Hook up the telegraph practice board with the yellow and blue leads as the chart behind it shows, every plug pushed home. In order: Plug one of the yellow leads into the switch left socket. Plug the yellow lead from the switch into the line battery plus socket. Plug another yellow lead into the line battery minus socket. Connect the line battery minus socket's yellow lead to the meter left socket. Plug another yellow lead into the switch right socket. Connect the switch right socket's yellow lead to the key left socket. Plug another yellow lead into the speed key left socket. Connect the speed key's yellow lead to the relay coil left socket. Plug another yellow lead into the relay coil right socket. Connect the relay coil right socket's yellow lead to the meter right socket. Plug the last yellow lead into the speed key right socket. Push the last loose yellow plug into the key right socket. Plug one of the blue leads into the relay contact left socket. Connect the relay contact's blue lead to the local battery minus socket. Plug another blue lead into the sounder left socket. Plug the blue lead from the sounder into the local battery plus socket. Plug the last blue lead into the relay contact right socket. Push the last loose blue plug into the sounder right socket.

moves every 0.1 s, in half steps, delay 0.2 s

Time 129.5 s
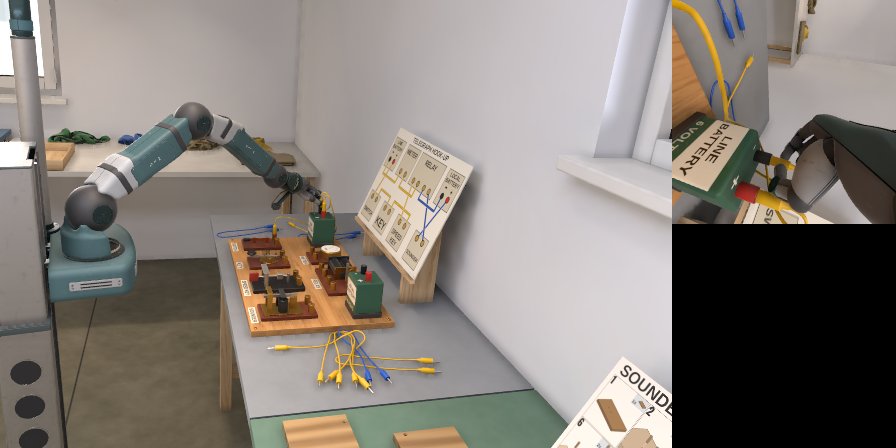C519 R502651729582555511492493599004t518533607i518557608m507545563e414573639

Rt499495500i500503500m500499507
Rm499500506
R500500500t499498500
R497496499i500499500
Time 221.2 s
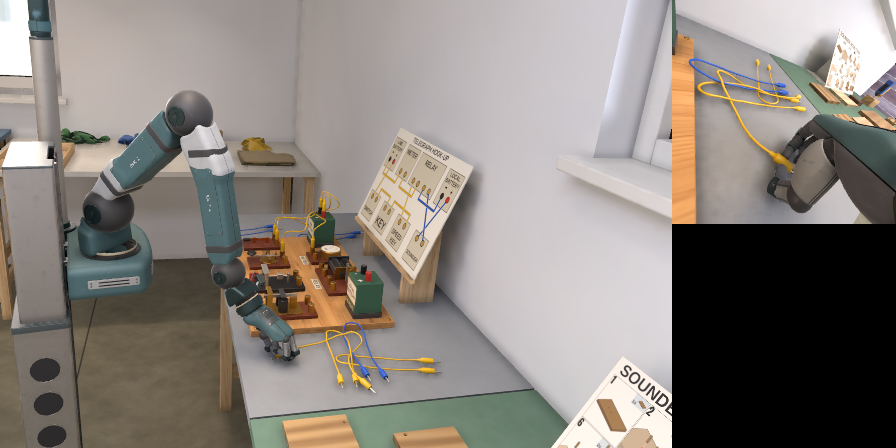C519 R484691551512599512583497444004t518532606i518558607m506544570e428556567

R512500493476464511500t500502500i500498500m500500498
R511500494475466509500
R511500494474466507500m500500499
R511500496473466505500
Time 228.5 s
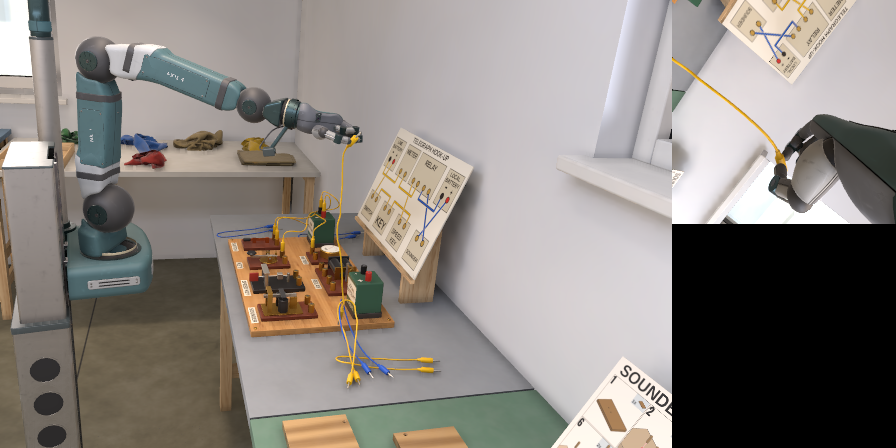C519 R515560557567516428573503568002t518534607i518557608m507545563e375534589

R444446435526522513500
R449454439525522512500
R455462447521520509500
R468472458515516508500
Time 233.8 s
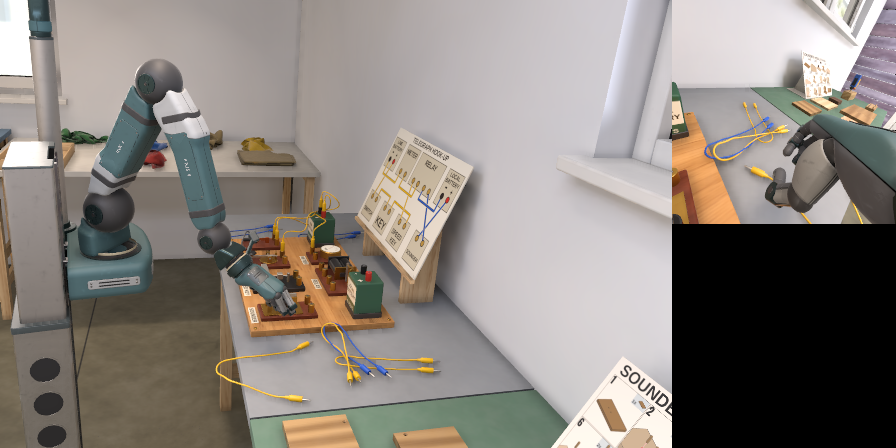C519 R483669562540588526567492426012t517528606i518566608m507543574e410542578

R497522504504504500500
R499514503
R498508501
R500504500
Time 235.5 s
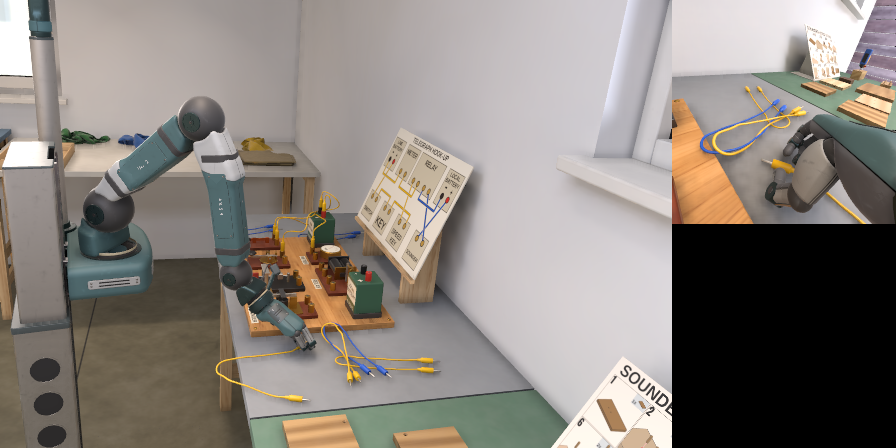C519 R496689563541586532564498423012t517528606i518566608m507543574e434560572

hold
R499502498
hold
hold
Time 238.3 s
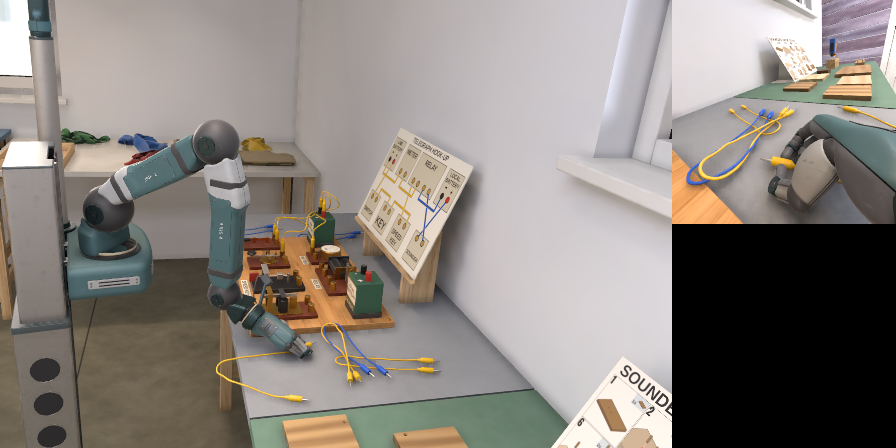C519 R498690562568565535547498412002t518533607i518557608m507544569e442571569

Rt502514493i503487492m500500499
Rt502519489i504483488m500500497
Rt502516491i503485490
Rt502518490i504483490m500500497
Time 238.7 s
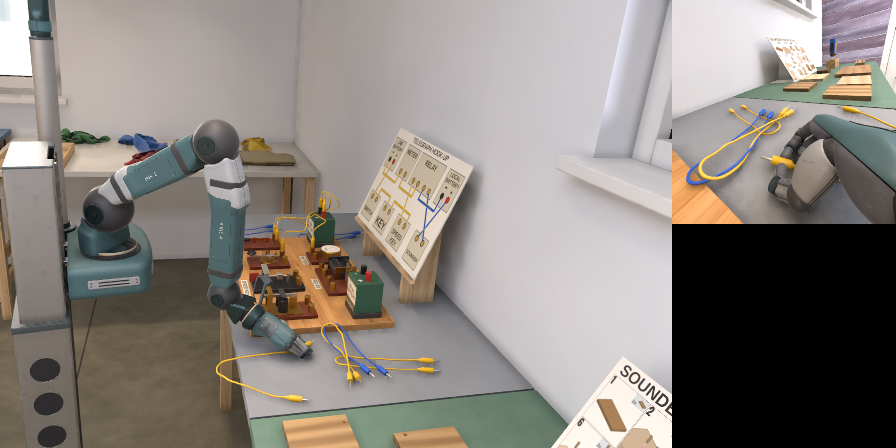C519 R498690561568565535547498412000t518534606i519556607m506543570e442571569

Ri504483489m500500497
Rt502518489i504482488m500500497
hold
Rt502519488i504482487m500501498
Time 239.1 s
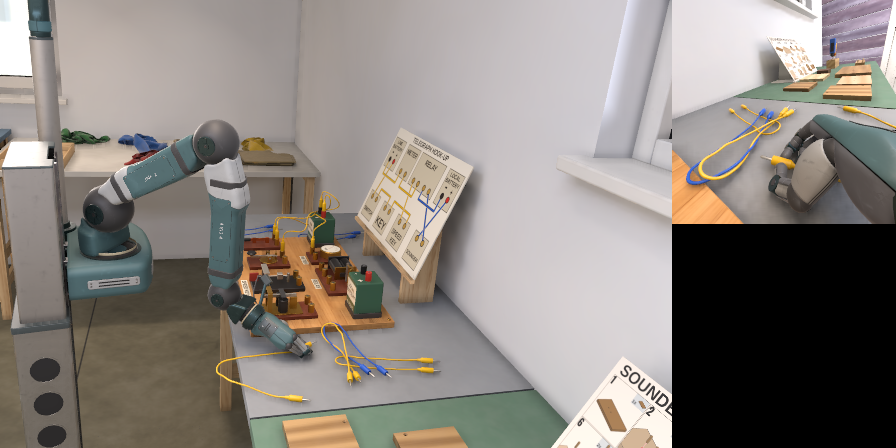C519 R498690562568565535547498412000t518535606i519556608m506544566e442571569

hold
R500496500t502520487i504481486m500501499
R500488500
R500480500t502521486i504480485
R500472500
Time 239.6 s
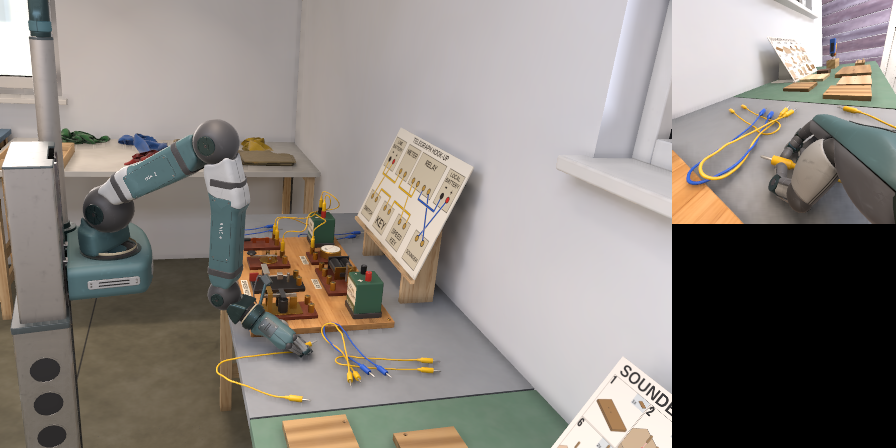C519 R498690562568565535547498412000t518535606i519556608m506545563e442571569

R500464500t502522486i504479485
R500462500
R500468500t503522484i505478483
R502478499t503523484
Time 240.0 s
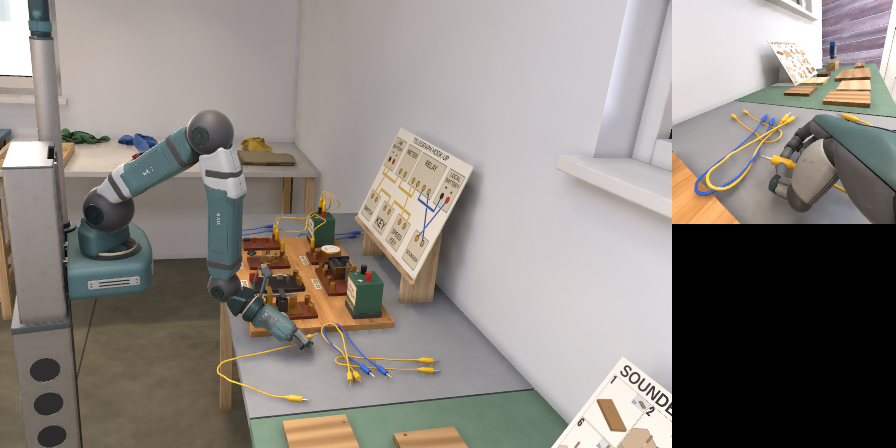C519 R498684561568565535547498412000t518535606i519556608m506545563e438565570

Ri505478482
hold
hold
R498490517500496500500
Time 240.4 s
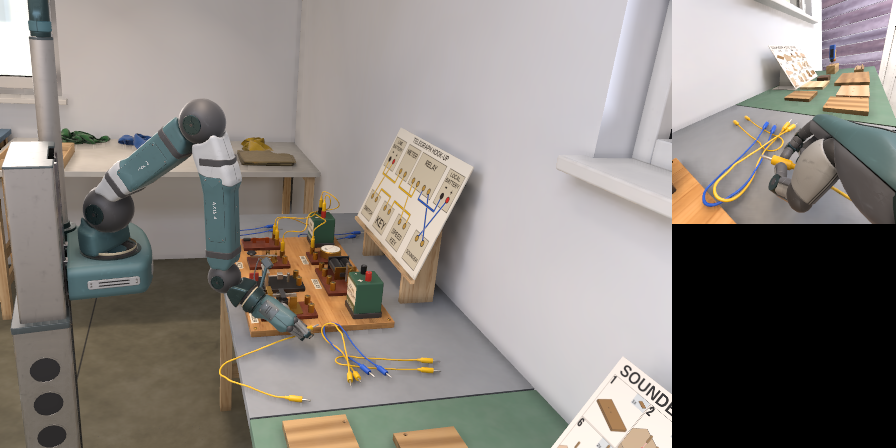C519 R498679561568565535547498412000t518535606i518556608m506545563e434561571

R497478536496490500500
R495472546488482502500
R496470550478476505500
R496470555469470506500
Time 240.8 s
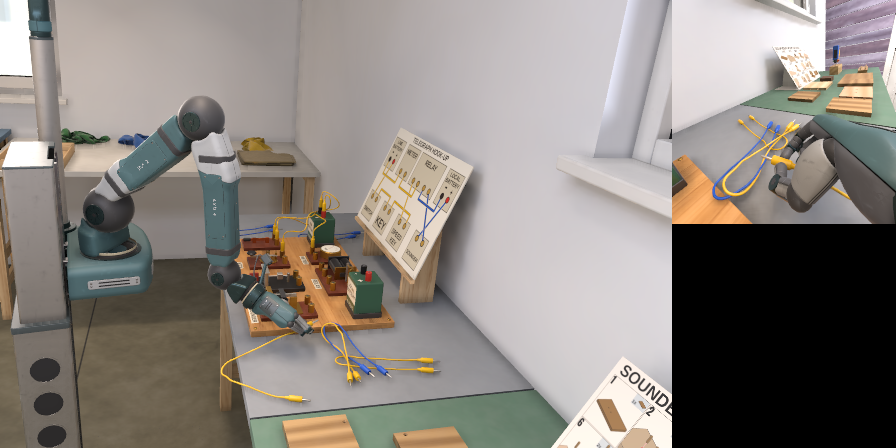C519 R498677565567565537550497414000t518535606i519556608m506545563e433559573

R498470558464466506500
R498472558463464507500
R497474554462464505500
R496478552462466502500
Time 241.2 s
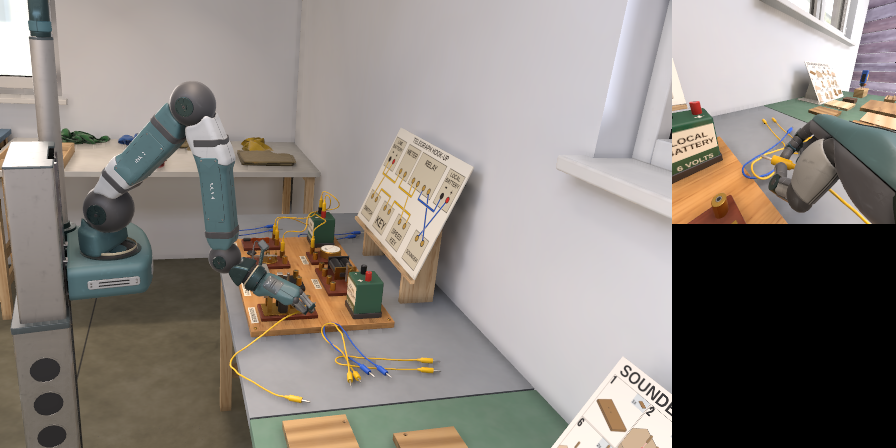C519 R496671576556576534568482429000t518535606i519556608m506545563e427552580

R496480552462466502500
R496484552462466502500
R496484552462466502500
R498484551462466500500
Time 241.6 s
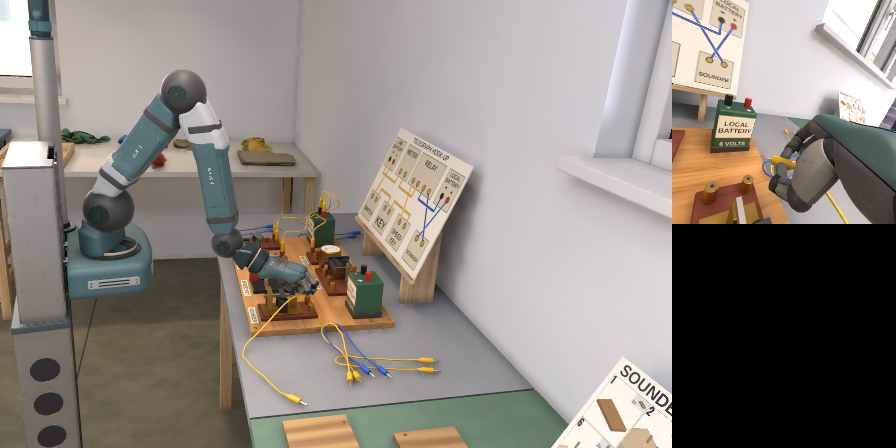C519 R495666587546586524584467457000t519535606i519556608m506545563e421547585

R496486550462466498500
R495488549462466498500
R495490549462466498500
R496492550461464496500
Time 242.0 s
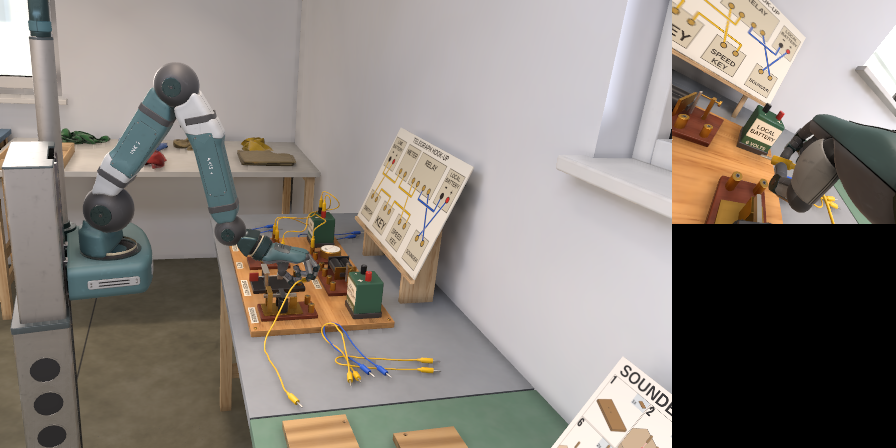C519 R494663597541591509591459491000t519535606i519556608m506545563e416544590

R493494549462464493500
R493494549462466493500
R493494549462466493500
R493496549464466492500
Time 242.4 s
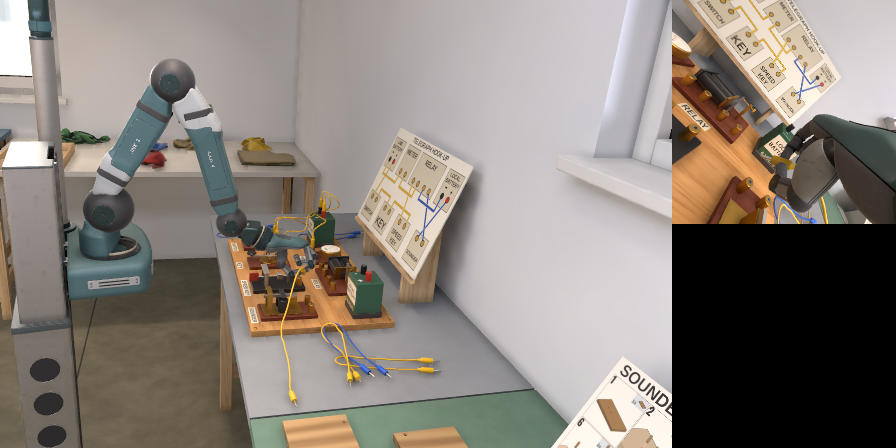C519 R493661606544589493587459527000t519535606i519556608m506545563e413543594

R493500549463466491500
R493502549463466491500
R491502550465466490500
R489504551464466488500
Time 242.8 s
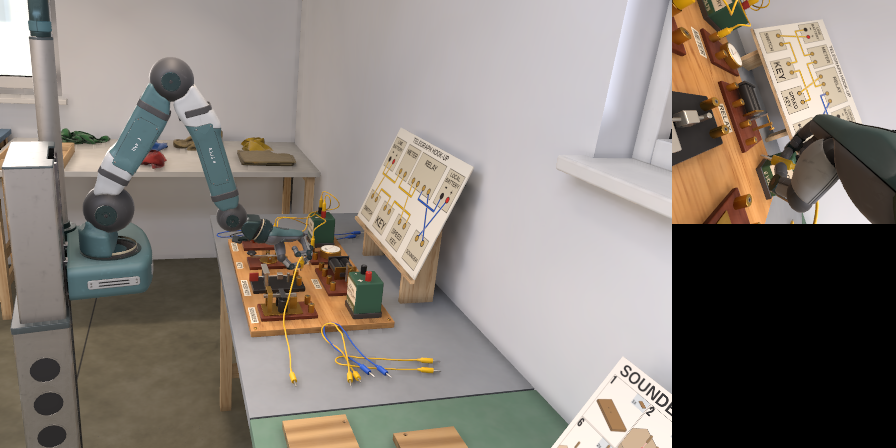C519 R492660616553583481573467560000t519535606i519556608m506545563e412543598

R490508553465466485500
R491510555465466485500
R489512556467466486500
R488516554473470488500
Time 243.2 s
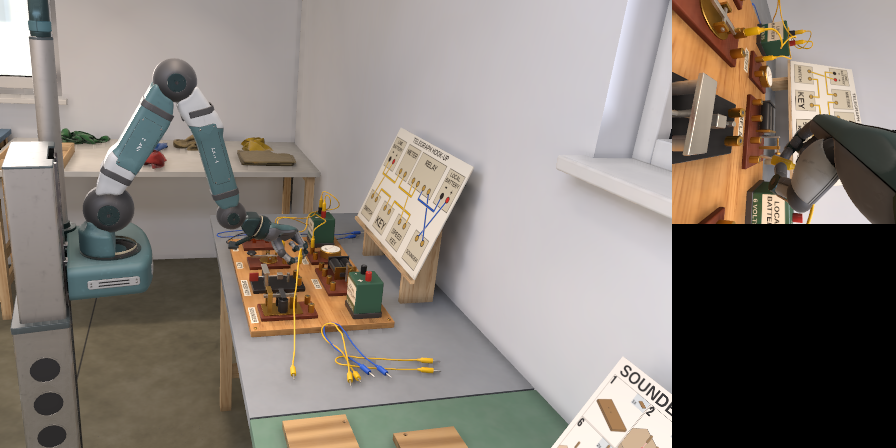C519 R490661626566570475552481584000t519535606i519556608m506545563e413544603

R489518551479474491500
R493516545488482495500
R495512537496490497500
R496510525500494500500
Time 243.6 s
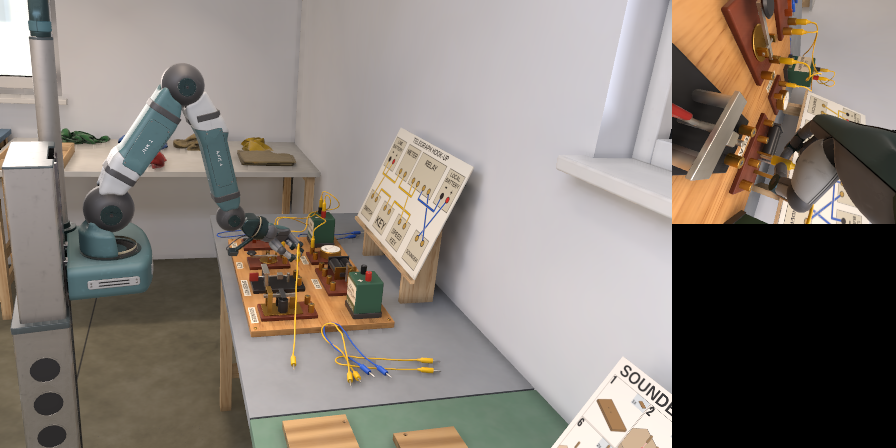C519 R489663638578558477530497595000t519535606i519556608m506545563e416547609

R497506515
R498504508
hold
R499500503500500500500
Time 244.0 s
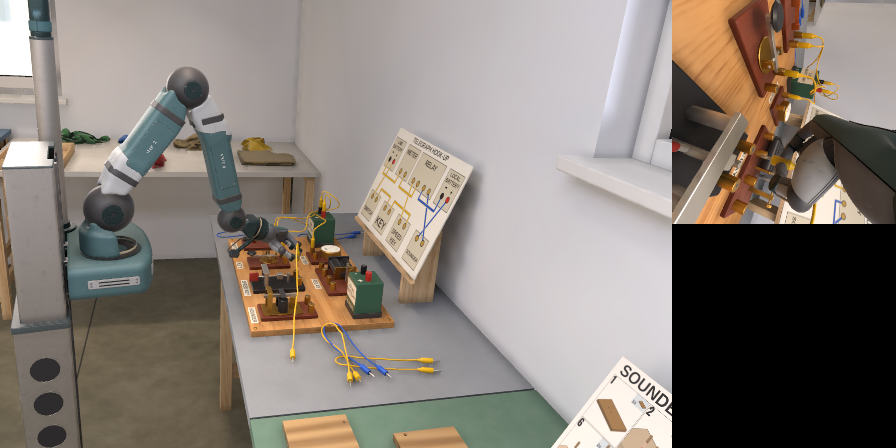C519 R488666643580557480525498597000t519535606i519556608m506545563e417549612

hold
hold
hold
R500504500
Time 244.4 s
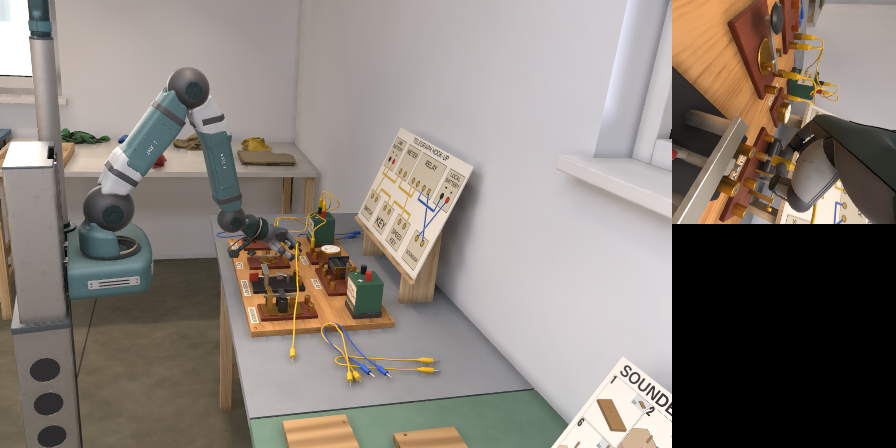C519 R488666644580557481525498597000t519535606i519556608m506545563e417549612

R500510500502500499500
R500510500
R500510500
R499508498
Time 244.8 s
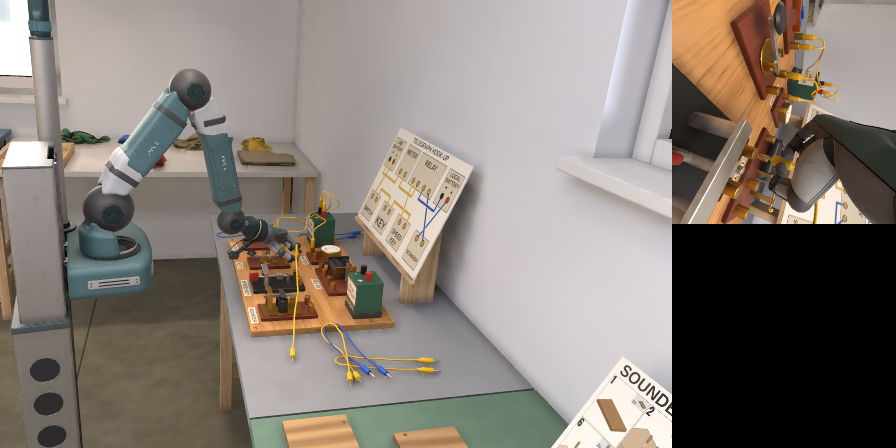C519 R488667644580557481525497597000t519535606i519556608m506545563e419550613

R499506498
R500506500
R500506500
R500506500
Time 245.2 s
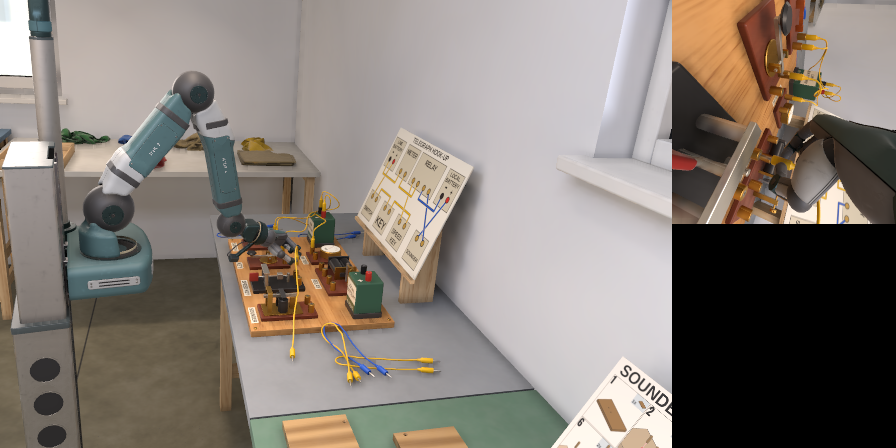C519 R488669644580557481525497597000t519535606i519556608m506545563e420551614

hold
hold
R500500500
hold
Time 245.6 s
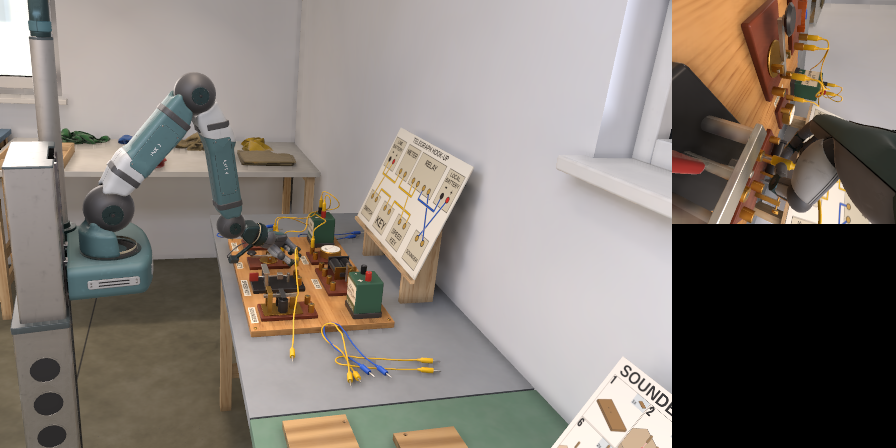C519 R488670644580557481525497597000t518535606i519556608m506545563e421552614

hold
R500502500
R500506500
R500506500
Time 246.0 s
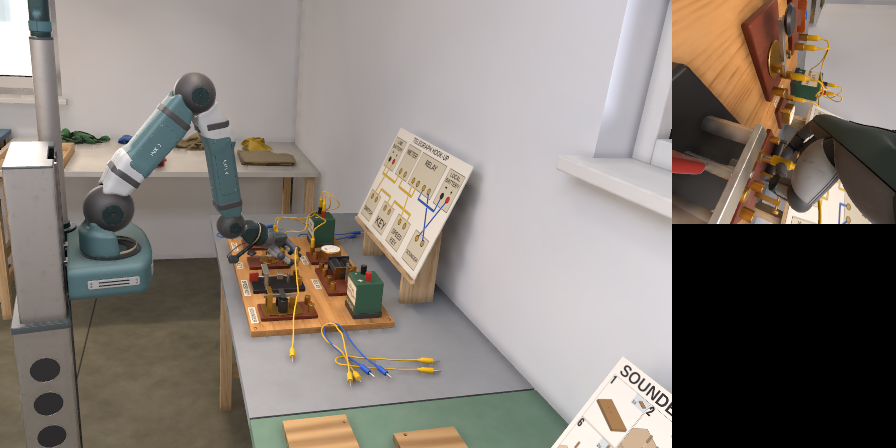C519 R488670644580557481525497597000t518535606i519556608m506545563e421552614

R500506500
R500510500
R502512499
R502512499
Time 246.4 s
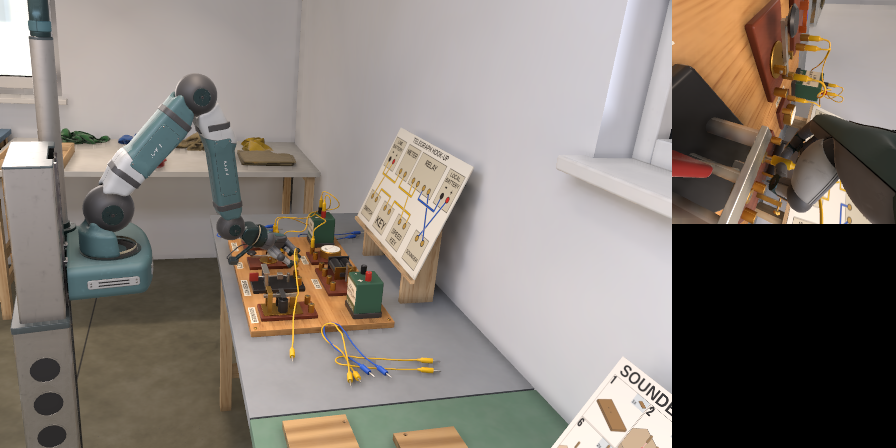C519 R488671644580557481525497597000t518535606i519556608m506545563e422553615

R500514500
R499516498
R501518497
R501516497
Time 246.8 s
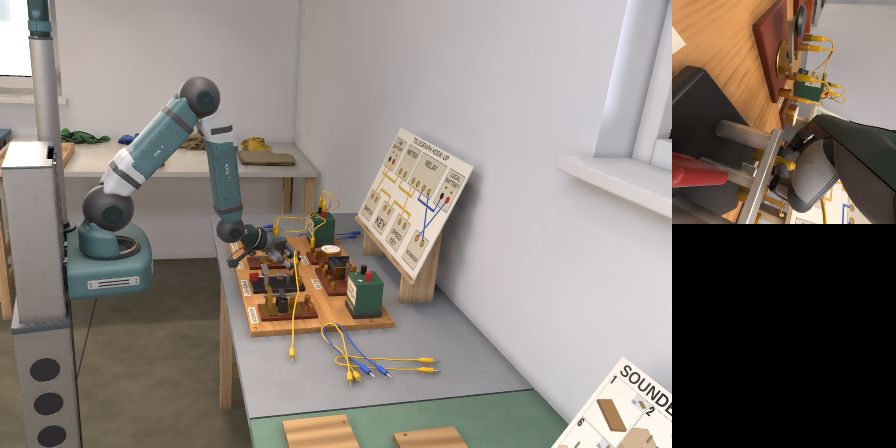C519 R488673644580557481525497597000t518535606i519556608m506545563e424554616

R499518498
hold
hold
hold
